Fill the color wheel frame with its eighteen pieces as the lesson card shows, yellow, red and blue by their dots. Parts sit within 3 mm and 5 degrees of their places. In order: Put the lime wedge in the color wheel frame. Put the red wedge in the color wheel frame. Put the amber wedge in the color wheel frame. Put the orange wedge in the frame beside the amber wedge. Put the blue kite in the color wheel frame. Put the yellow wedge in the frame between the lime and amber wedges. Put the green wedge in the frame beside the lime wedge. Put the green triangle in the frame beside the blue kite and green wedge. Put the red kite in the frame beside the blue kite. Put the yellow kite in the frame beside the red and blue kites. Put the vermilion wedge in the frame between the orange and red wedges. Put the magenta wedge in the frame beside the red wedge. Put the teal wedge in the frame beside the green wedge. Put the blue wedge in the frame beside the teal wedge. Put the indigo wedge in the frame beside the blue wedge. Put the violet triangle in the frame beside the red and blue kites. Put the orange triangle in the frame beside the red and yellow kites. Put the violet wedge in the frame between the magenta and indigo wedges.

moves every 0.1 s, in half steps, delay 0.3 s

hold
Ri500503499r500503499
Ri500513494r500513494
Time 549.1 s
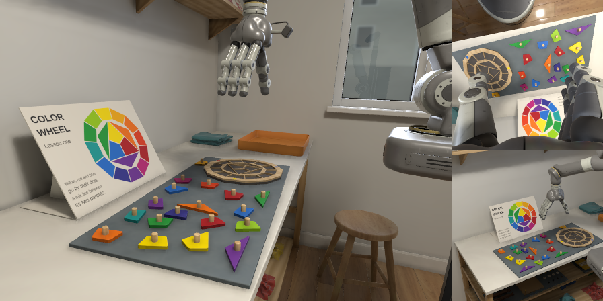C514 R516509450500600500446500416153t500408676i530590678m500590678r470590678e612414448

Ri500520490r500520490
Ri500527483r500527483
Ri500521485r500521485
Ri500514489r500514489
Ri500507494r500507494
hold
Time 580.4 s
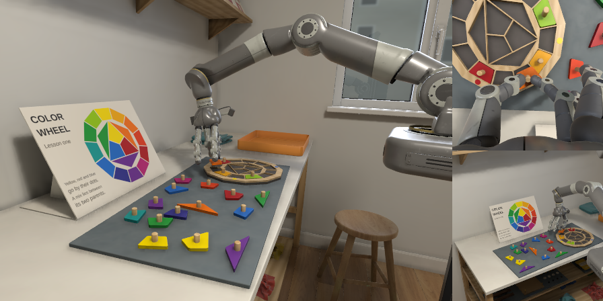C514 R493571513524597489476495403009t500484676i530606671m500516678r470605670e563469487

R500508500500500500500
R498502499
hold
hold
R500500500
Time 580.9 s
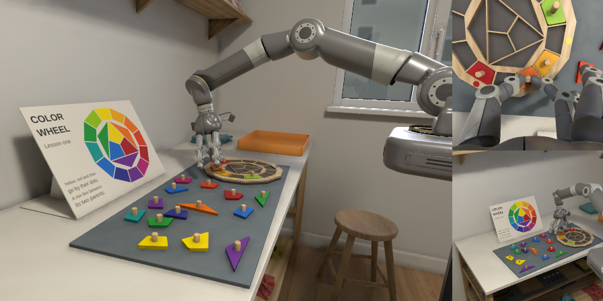C514 R493576514524596490477496403009t500484676i530606671m500516678r470605670e562472488

R500502500
R500506500
R500508500
R500510500
R500510500
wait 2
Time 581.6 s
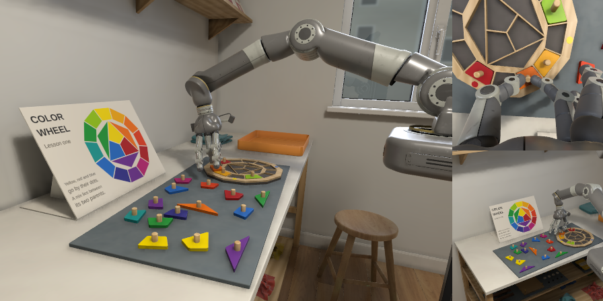C514 R493577514524596490477496403009t500484676i530606671m500516678r470605670e561472488

hold
Rt500502499m500497499
R500498500t500501500m500499500
R500496500t500498500m500502500
R500492500t500497500m500503500
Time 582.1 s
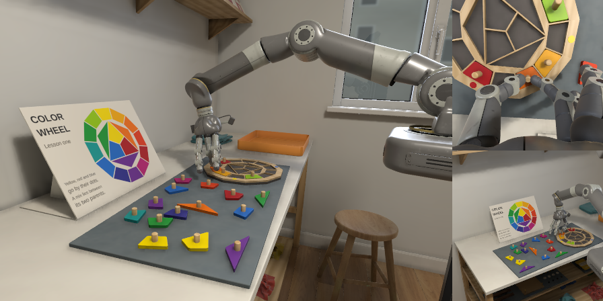C514 R493578514524597490477496403009t500484676i530606671m500516678r470605670e561473488

R502478501t500496500m500504500
R501464498t500491500i500505497m500508500r500505497
R492462488499500502500t500490500i500512492m500507500r500511493
R483470473499500502500i500514491r500515490
R471484451500502504500i500512491m500503500r500511492
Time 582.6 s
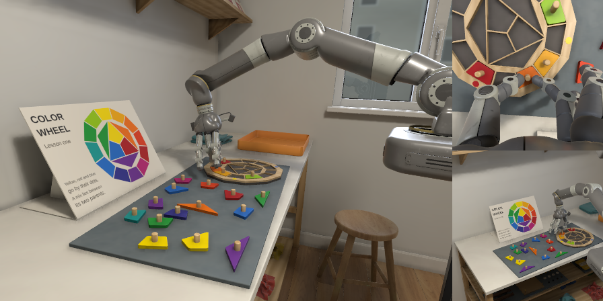C514 R493575514524597490477496403016t500480676i530606671m500520678r470606670e562472488

R458494430501502507500i500507494r500508494
R447498415503502508500i500505496r500505496
R440500405502502510500
R439500402502502510500r500501499
R441500403502502510500
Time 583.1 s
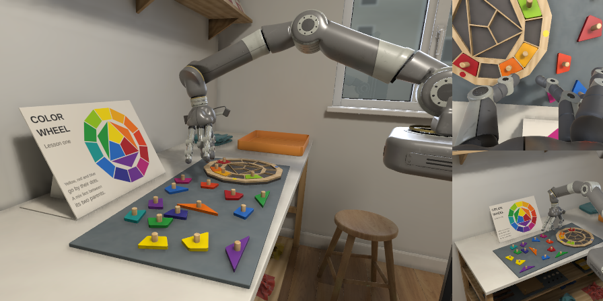C514 R485569501520598491477495403032t500472676i530622659m500526678r470623659e561467483

R442502406502502510500
R447504410502502510500r500502498
R454512428501500509500
R468522447501500507500
R481524472
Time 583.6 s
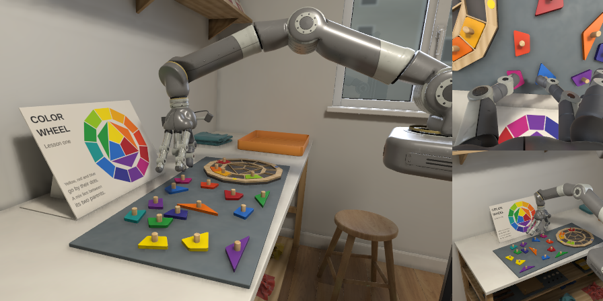C514 R469570475512599493475496403032t500471676i530625657m500527678r470623659e554469470

R494518489
hold
R500502500
R500498500499500502500
hold
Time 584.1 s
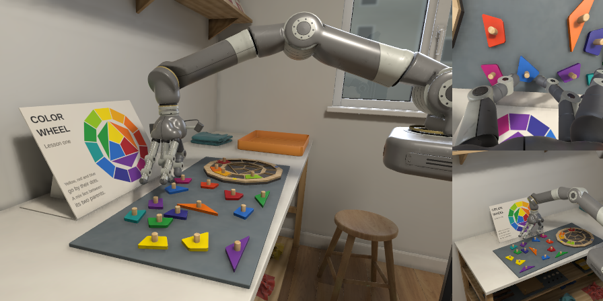C514 R463575464508599494474496403032t500471676i530625657m500527678r470623659e550474463

hold
R499510502t500504500m500496500r500502498
R499520502t500505500m500495500
R499524502t500505500m500495500
R499520502t500505500m500495500
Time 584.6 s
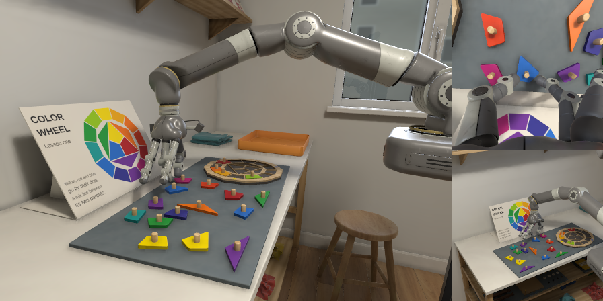C514 R462575464507600494474496403032t500472676i530625657m500527678r470623659e551473464

R500514500t500505500m500495500
R500508500t500505500m500495500
R500504500t500505500m500495500
Rt500505500m500495500
Rt500505500m500495500
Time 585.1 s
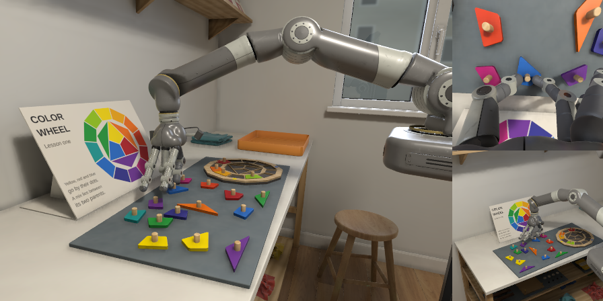C514 R462580465507600494475496403017t500479676i530625657m500519678r470622659e550476464

Rt500501500m500497499r500502498
Rt500503498i500497502m500494497r500499500
Ri500494505r500497503
R502498501t500505498i500493506m500492497r500496503
R502484501i500492506m500493498r500497502
R502468501i500492506r500497502
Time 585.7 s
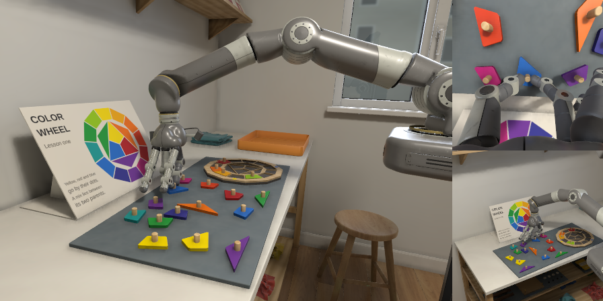C514 R462580465507600494474496403009t500482676i530622659m500515678r470619662e550477464

R509456508i500494505r500494504
R522452520500498500500i500493504r500494504
R542462540500496500500i500497502r500494504
R561480556r500495503
R578494568498496499500i500497502r500496503
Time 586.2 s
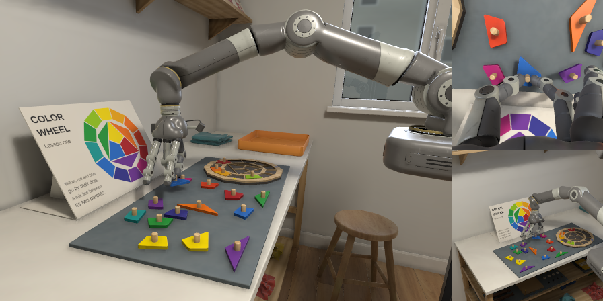C514 R464573466507600494475496403009t500483676i530612667m500515678r470613666e551472464

R587498576498494499500i500497501r500497502
R590498580501494498500
R589498577501494498500i500499501
R587500576499494497500
R588500579499494497500
